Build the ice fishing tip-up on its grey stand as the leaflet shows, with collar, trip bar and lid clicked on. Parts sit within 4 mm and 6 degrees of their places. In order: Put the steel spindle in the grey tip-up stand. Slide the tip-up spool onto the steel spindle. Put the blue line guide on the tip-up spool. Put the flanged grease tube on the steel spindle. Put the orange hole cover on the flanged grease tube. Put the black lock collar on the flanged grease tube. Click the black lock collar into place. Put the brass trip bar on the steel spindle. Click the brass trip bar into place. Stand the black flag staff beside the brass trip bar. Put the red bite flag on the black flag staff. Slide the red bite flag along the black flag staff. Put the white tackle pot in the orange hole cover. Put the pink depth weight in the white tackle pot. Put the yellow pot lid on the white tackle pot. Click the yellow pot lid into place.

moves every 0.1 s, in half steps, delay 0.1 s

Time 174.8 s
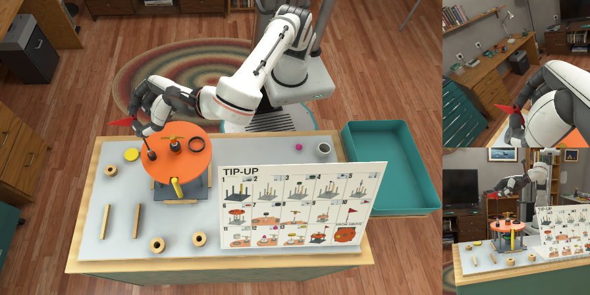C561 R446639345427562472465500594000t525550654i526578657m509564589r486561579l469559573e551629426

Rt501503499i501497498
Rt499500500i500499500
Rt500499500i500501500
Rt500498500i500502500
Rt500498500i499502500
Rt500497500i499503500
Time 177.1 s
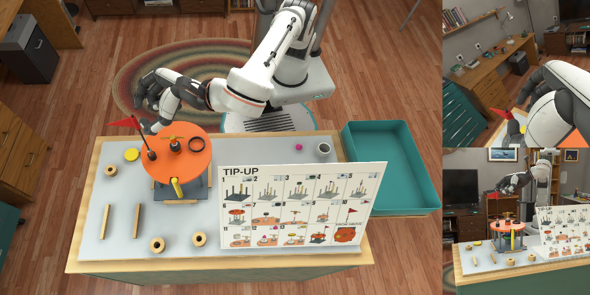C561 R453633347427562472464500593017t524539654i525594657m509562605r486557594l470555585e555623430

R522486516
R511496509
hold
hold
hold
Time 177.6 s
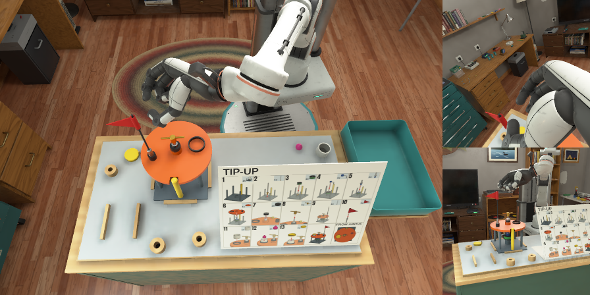C561 R457630348427562472465500594017t524539654i525595657m509562605r486557594l470555585e557622431

Rt500499502i499502503
Rt500491511i497512513
Rt499474521i496532521
Rt498456518i498544515
Rt499458508i500535504
Rt498475499i501518497
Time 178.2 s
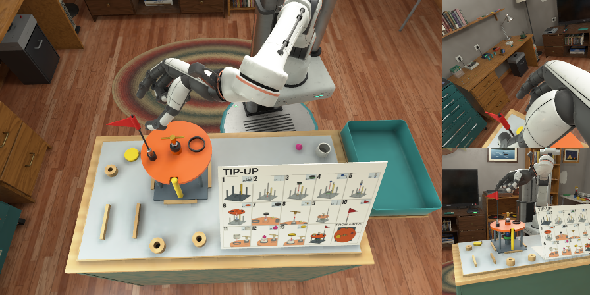C561 R457630348427562472465500594064t523510676i520631679m509562605r486557594l470555585e557622431

Rt499490498
hold
hold
hold
R509506507500496500500t500505501i500496500
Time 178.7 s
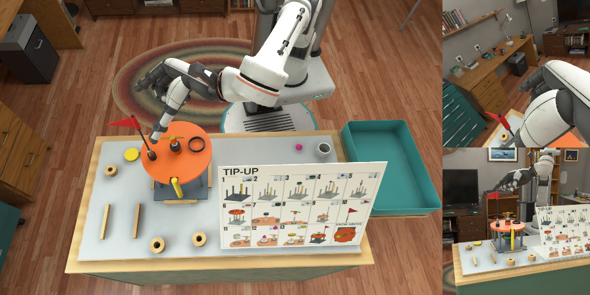C561 R457630348427562472465500594097t521484675i521644678m509562605r486557594l470555585e557622431

R517510510502494500500t500511501i500490500
R525512511502492498500t500513501i500492500
R532516512504490498500t500513500i500494498
R538520514504490498500t500512500i500492499
R542522513504488498500t500512500i500489500
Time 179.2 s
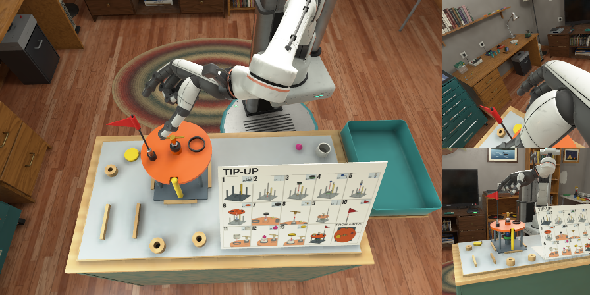C561 R464634350430564468457498590070t522503677i521629678m509562605r486557594l470555585e562615440

R542520513504488498500t500512500i500487500
R544522517505488495500t500511500i500487500
R548524517505486495500t500510500i500488500
R552526514505484495500t500510500i500495500
R554528516505484495500t500503500i500495500
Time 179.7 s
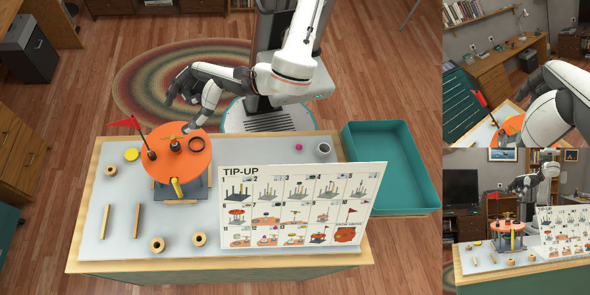C561 R477640352436567462446495584043t522521677i521610678m509562605r486557594l470555585e569608453

R558530517507482495500t500501500i500496500m500500499l500500499
R563530519507480495500i500498500m500501500l500501500
R567532518507480495500t500501500i500499500
R571536520509480495500t500506499i501495499m500500499r500500499l500500499
R575540519509478495500t500502500i500499500m500500501r500500501l500499500
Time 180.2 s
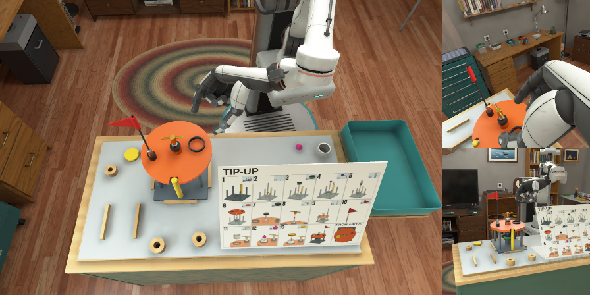C561 R493648355445571457432492573041t522522677i521607678m509562605r486557593l470556585e574605465

R579542521509474493500t500502500i500501500m500500501r500500501
R583544523509474493500m500500501
R587544524509474493500
R589546522511472493500
R587544522511472493500
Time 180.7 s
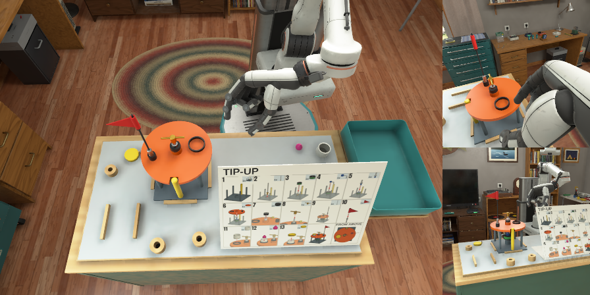C561 R516660360459577451417490555037t522525676i522607678m509562606r486557594l470555585e578603481

R589546520511472491500
R589546520511472491500
R589546520511470493500
R589544522511470493500
R589544520511472493500
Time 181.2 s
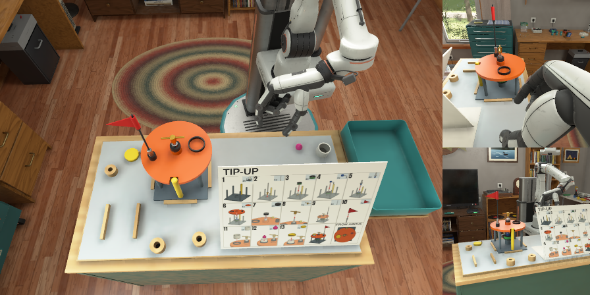C561 R544674365478584451404491527037t522525676i522607678m509562606r486557594l470555585e576604495

R589546520511472491500
R589548520511472491500
R587546520511472493500
R589546518511470493500
R591544518511470491500
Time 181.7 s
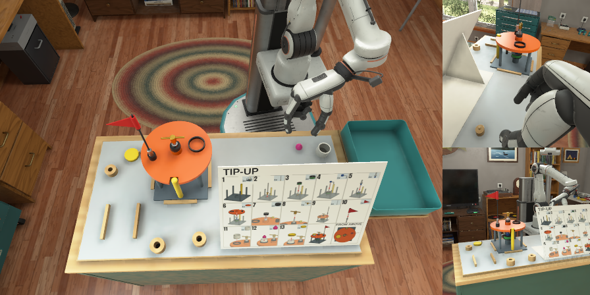C561 R567685370492589456400494504037t522525676i522607678m509562606r486557594l470555585e573604499

R589544518511472491500
R578544515509474493500
R565544508507478493500
R544542501505486493500
R521540493504494496500
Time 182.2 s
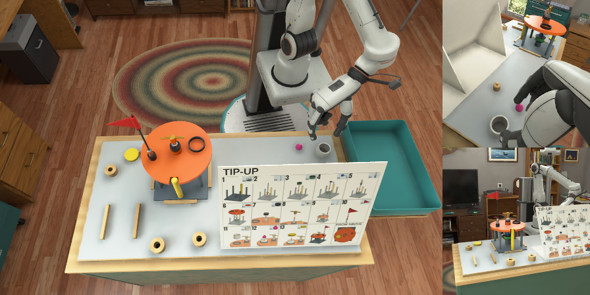C561 R590699373507593463402500481037t522525676i522607678m509562606r486557594l470555585e571604496

R507526493
R502508498500498498500
R498498502
hold
hold
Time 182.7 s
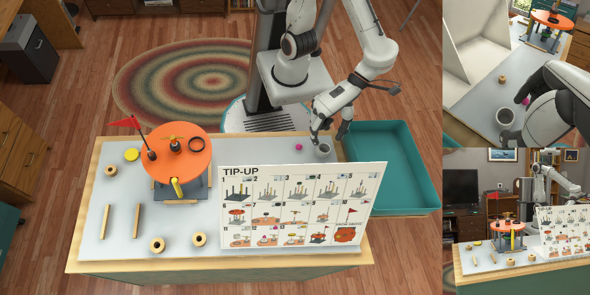C561 R591702372508593464402501479037t522525676i522607678m509562606r486557594l470555585e572604494

hold
hold
R498500500
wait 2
R498500502
hold
R498510498
R495530491
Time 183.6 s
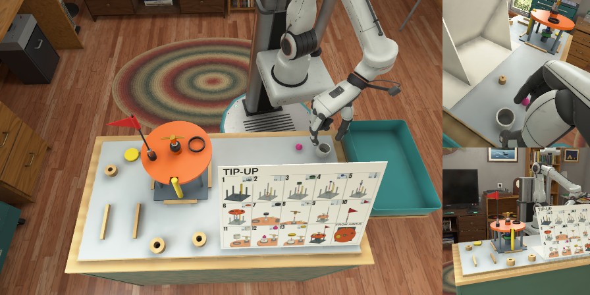C561 R590702371508593464402501479037t522525676i522607678m509562606r486557594l470555585e572604494

R494544485
R498542484
R499528492
hold
R498502502
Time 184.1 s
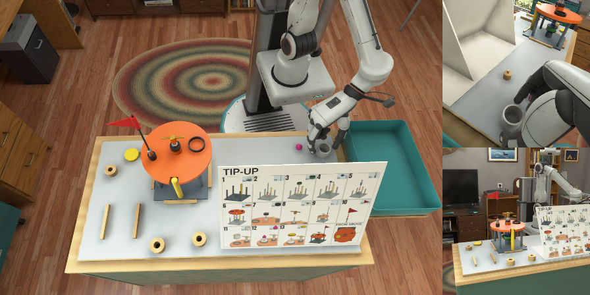C561 R590711368508593464402501480037t522525676i522607678m509562606r486557594l470555585e576603487

hold
Rt500505500i500496500
hold
Rt500505500i500496500
Rt500501500i500499500
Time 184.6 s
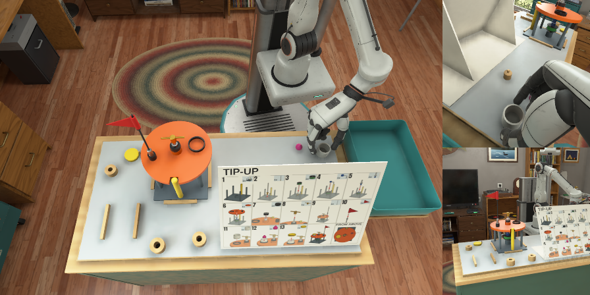C561 R590711368508593464402501479032t522530676i522604678m509562606r486557594l470555585e576603487

Rt500504499i500496499m500500498r500500498l501501499
Rt500499500i500501500m499500500r499500500l501500500
Rt500503500i500497500m500500499r500500499l500500499
Rt500507499i500493499m500500496r500501496l500501497
Rt501512498i501489498r500500496l501501496
Rt500499500i500502500m500500502r500500502l500500502
Rt500501500i500499500m500500503r500500502l500499502
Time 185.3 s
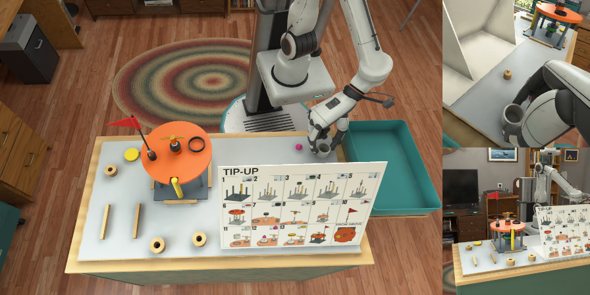C561 R590711368508593464402501479021t522537676i522598677m509562601r486557590l470556581e576603487

Rt500506499i500493499m500500497r500501497l500501498
Rt500510499i500490499r500500496l501501496
Rm500500495r500500496l501501496
Rt501510498i501491498m500500496r500501496l501501497
Rt501511498i501489498m500500496r500501496l501501497
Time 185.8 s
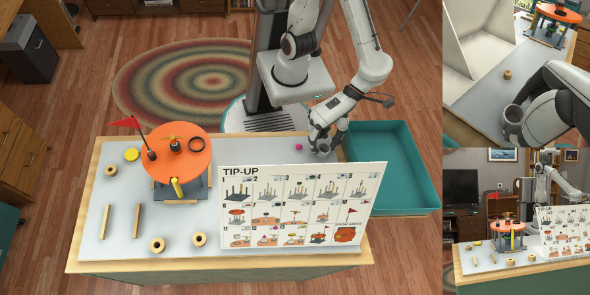C561 R590711368508593464402501479020t521537676i522597678m509562598r486557588l470557579e576603487

Rm500500496r500501496l500501497
Rt501511498m500500496r499501496l500501497
Rm500500496r499501496l500501497
R498488502
R498464502m500502498r500502498l500501498
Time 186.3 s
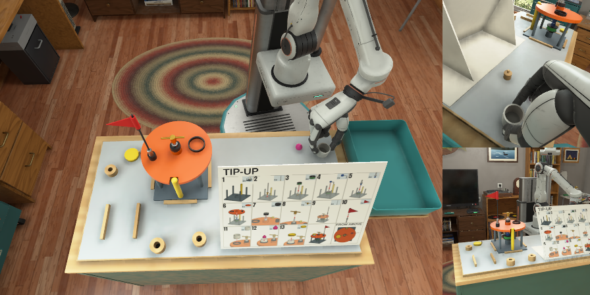C561 R590711368508593464402501479020t521538676i522597678m509562591r486559581l469559574e576603487

R490448501
R474452499500502500500
R451462498500506500500
R429466494500508500500
R410468490500508500500
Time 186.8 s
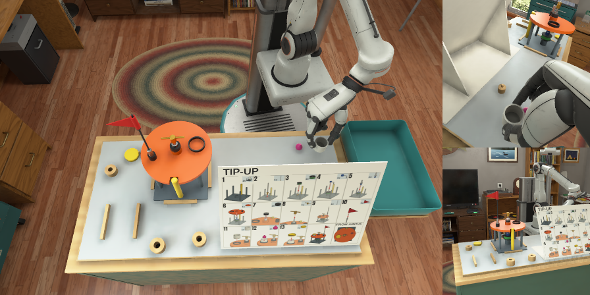C561 R583699367508593464402501482021t522538676i521597678m509564590r486560580l469560572e574603493

R400470489500510500500
R396470492498510502500
R396468492498512502500
R396466490498512502500
R396468490498512502500
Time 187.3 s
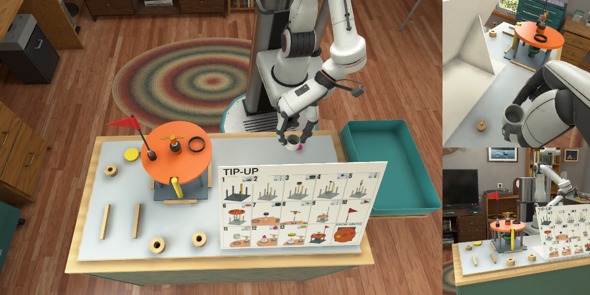C561 R553689364505593463400502491021t522538676i521597678m509564590r486560580l469560572e578604498

R396470492498512504500
R396468490500510504500
R396468490500510502500
R394468490498512502500
R396470492498512502500
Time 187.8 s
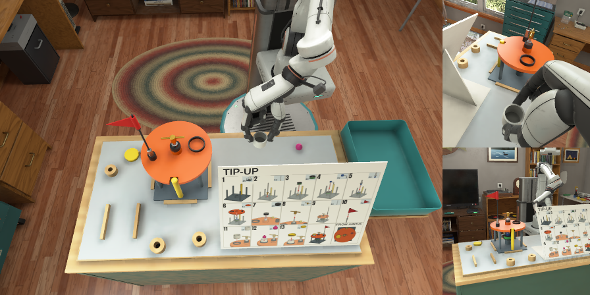C561 R528681361503593463400502499021t522538676i521597678m509564590r486560580l469560572e580603493

R396470490498512502500
R396470490500512504500
R396468490500512504500
R396468490498510502500t500511498m500500499r499501499
R398470490498510502500
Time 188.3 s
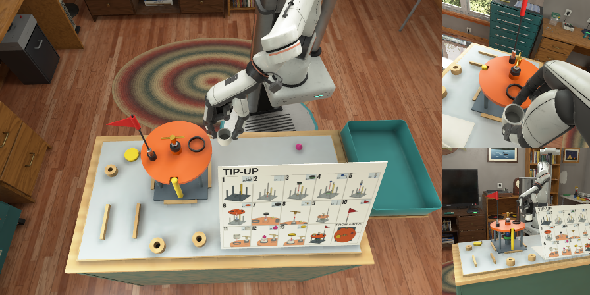C561 R500672358499593463400502508021t521538676i521597678m509564590r486560580l469560572e578603482

R414478492500510502500
R435490494500508502500
R457508497498506502500
R478528501
R492530503
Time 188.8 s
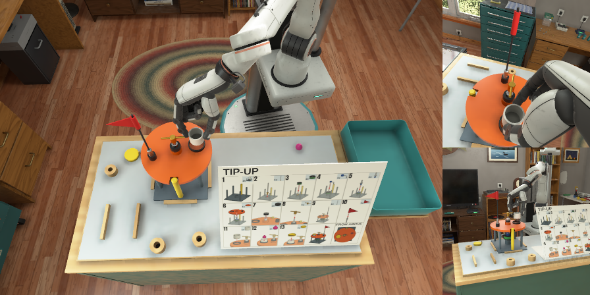C561 R482669356496593463401502514021t521538676i521597678m509564589r485561579l469560572e571604471

hold
R502504502
hold
hold
hold
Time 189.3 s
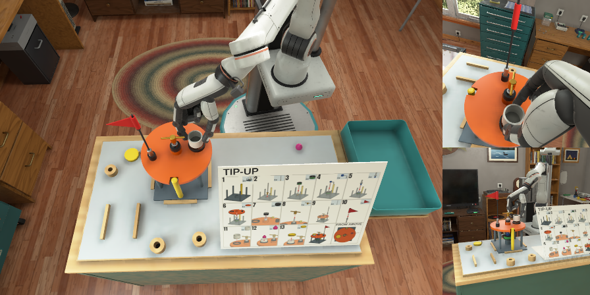C561 R481673356496593463401501515021t521538676i521597678m509564589r485561579l469560572e571604471

hold
R500502504
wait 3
R500508504
R500514504
R500516504
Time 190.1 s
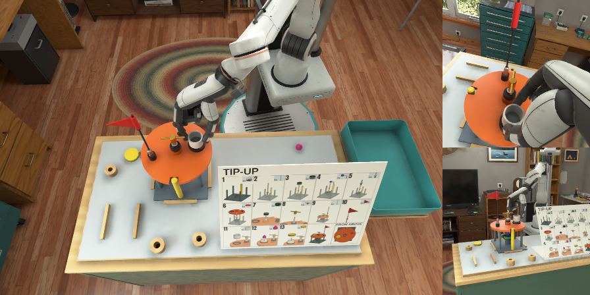C561 R481674356496593463401501515021t521538676i521597678m509564589r485561579l469560572e571604471

R500514504
R500516504
R500514504
hold
R500504504
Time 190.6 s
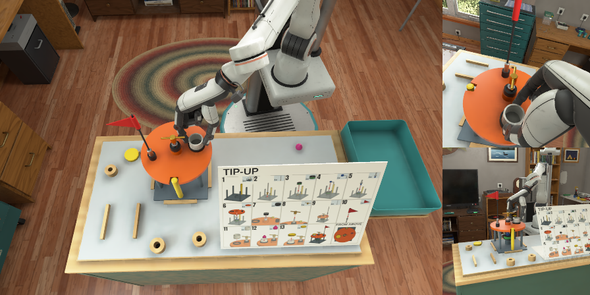C561 R482677356495593463401501515022t521537677i522598678m509564589r485561579l469560572e571604471

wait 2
Rt500506499i501494499
Rt499500500i500499500
Rt500499500i500501500
Rt500498500i500502500
Rt500498500i500502500
Rt500498500i500503500
Rt500492500i500506500m500499506r500498505l501497503
Rm500499508l500498504
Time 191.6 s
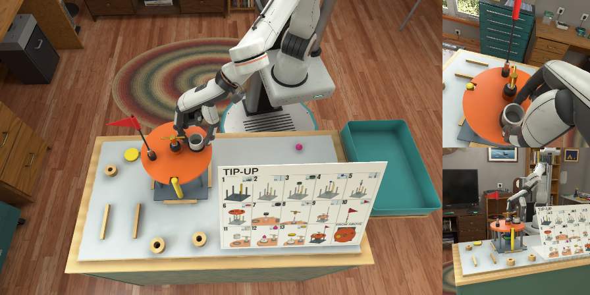C561 R482678356496593463401501515027t521534677i521601678m509564589r485561580l469560572e571604471

Rt501495500m500500508r501496506l501497508
Rm500500508r500499507l501499505
Rm500499508r500499506
Rr500501505l501500502
Rr500500503l500500502
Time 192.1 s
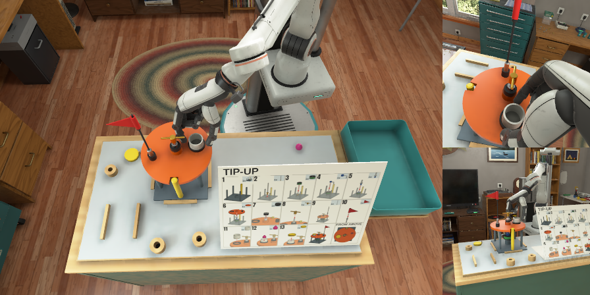C561 R482677356496593463401501515034t521528677i521606678m509562603r486557590l469556580e571604471

Rm500500501r500500503l500500502
Rm500500501l500500502
R500492504t500498500i500502500
R501474508l501499502
R501458512i500501500
R502450514
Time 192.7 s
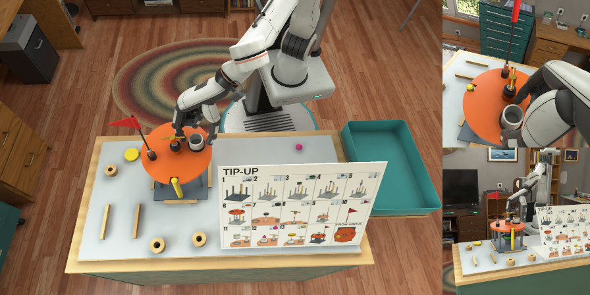C561 R482675357496593463401501515036t521526677i522607678m509562605r486557594l469556584e571604471

R501452512
R501458510
R501474508
hold
R500500504
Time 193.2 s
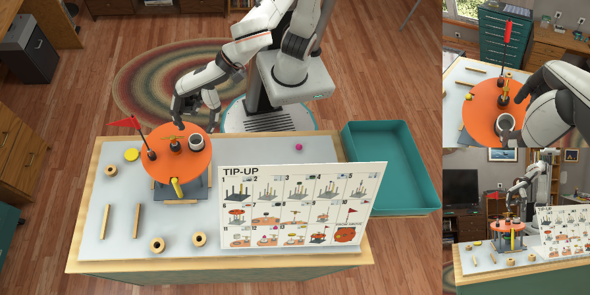C561 R482663359495593463401501515037t522526677i522607678m509562605r486557594l470555585e573603474

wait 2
Rt500498500i500502500
Rt499490502i499512502
Rt499476502i499527502
Rt500470500i500532499
Rt501471497i501525496
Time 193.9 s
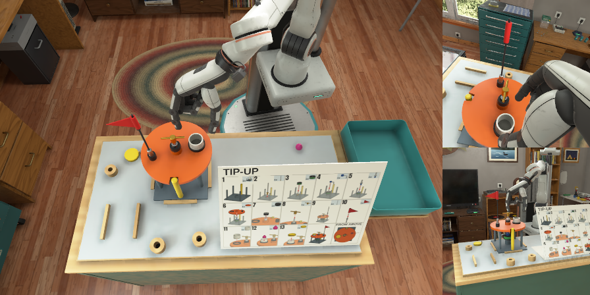C561 R482663359496593463401501515067t521507679i520630680m509562605r486557594l470555585e573603474

hold
hold
hold
hold
R517498506502496502500t500509501i500495501
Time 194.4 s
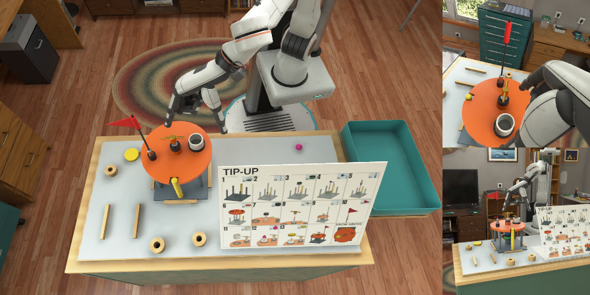C561 R482663359496593463401501515098t522485675i521648676m509562605r486557594l470555585e573603474

R535496508504492502500t500515501i500490502
R546498511504490502500t500514500i500487501
R546504511506490501500t500512500i500487500
R543510509506490501500t500512500i500489500
R543514509506490499500t500514500i500488500
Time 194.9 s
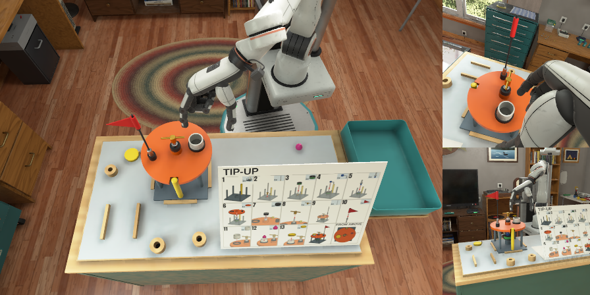C561 R492663361496594467400499507070t522504676i521630678m509562605r486557594l470555585e576603478

R543516509506490499500t500513500i500487500
R541518509506490499500t500510498i500488500
R541518509504490500500t500509493i500488491
R541518509504490500500t500509486i501488484
R541518509506490501500t500506488i502489481
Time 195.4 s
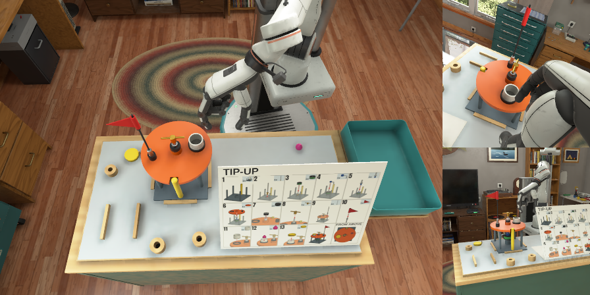C561 R504668363499596471400498498039t522524672i522608672m509562605r486557594l470555585e579603484

R539516510506490501500t500503492i502490488
R541518509506490499500t502507491i501496495
R541518509504490500500i500498499
R541520509504490500500t500504495i500497500
R541520509506490499500t500501499
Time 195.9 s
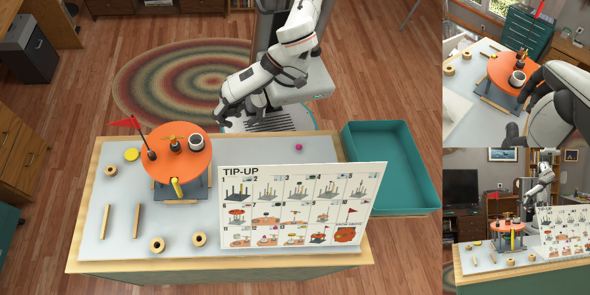C561 R516673365500597476401497488023t524534655i524597657m509562605r486557594l470555585e581603490

R539518510506490499500t500501500
R541518509506490499500t501504500
R541518509504490500500t500503499i500498499
R541518507504490500500t501504499i501496499m500500497r500500497l500501498
R539518508506490499500t500499500i500499500m499500500r500500499l501500500
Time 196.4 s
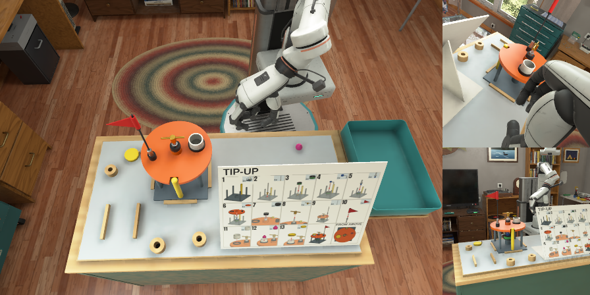C561 R528678367501598481402497479018t524538654i524593656m509562604r486557593l470555584e581603494

R539520510506490499500t500502499i500498499m500500499r500500499l501500499
R541520509506490501500t500500501i500502501m500500502r500500502l500500501
R541518509504490502500t500501501r500500501
R541518507504490500500l500500501
R539520510506490499500
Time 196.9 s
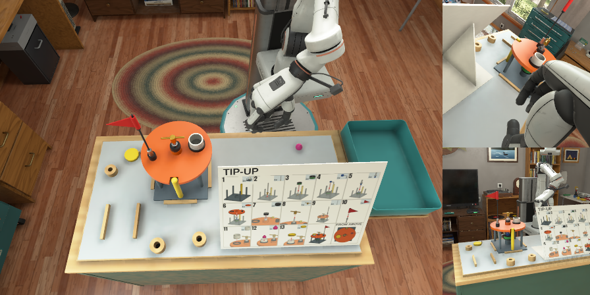C561 R539683368501599486405497470017t524539655i525594657m509561605r486557594l469556585e580604497

R539520510506492499500
R541520509506492499500
R541520509506490499500
R541520507504490500500
R539518508504490500500
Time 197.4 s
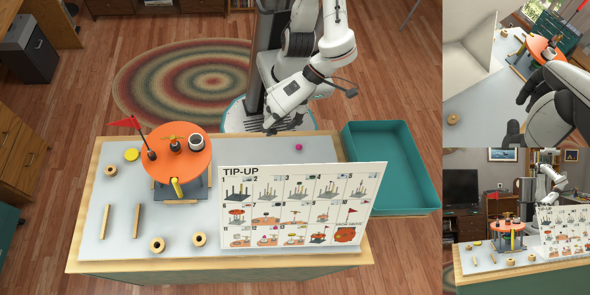C561 R549688370501600491407498463017t524539655i525594657m509561605r486557594l470555585e579604497

R541520509506490499500
R541520509506490499500
R539522508504490500500
R539524508504490500500
R537526510506492499500
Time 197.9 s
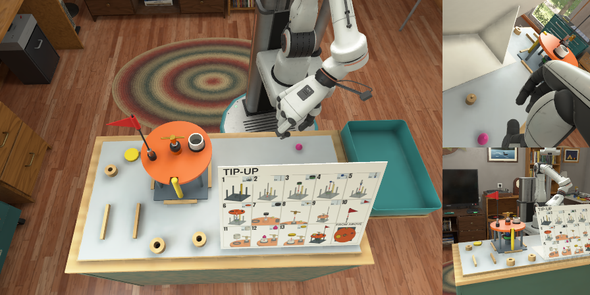C561 R561693372501600496411499454017t524539655i525594657m509561605r486557594l470555585e577604497

R535528508506492499500
R531532506504492500500
R525534507502494500500
R519536506502496498500
R513538505502496498500
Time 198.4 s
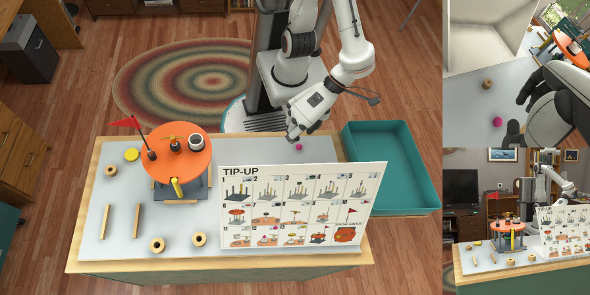C561 R570703373500600500414500448017t524539655i525594657m509561605r486557594l470555585e576603494

R504536504
R500520504
hold
R500500502
hold
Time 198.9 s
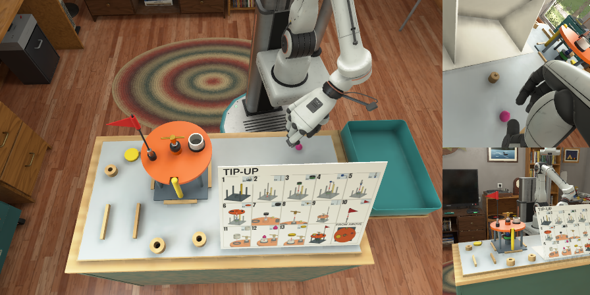C561 R571707374501600500415501447017t524539655i525594657m509561605r486557594l470555585e576603492

R498504502
R494514501
R492526499500502502500
R492536499
R494538501
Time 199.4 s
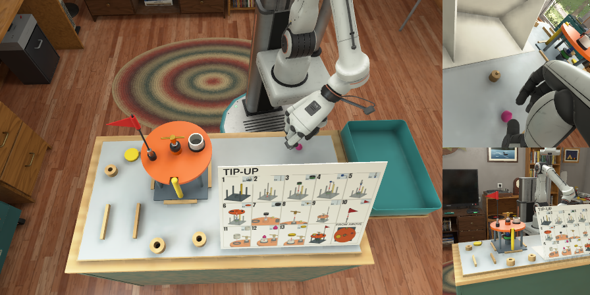C561 R570711373500600501415500448017t524539655i525594657m509561605r486557594l470555585e577603490

R496532502
R498522502
R498510502
hold
hold
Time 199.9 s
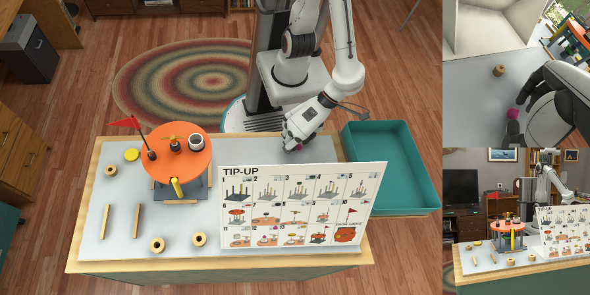C561 R569717373500600501415500448017t524539655i525594657m509561605r486557594l470555585e578603486

Rt500503500i500497500
Rt500505500i500494500
Rt500505500
Ri500494500
Ri501494500
Rt500502500i501494500
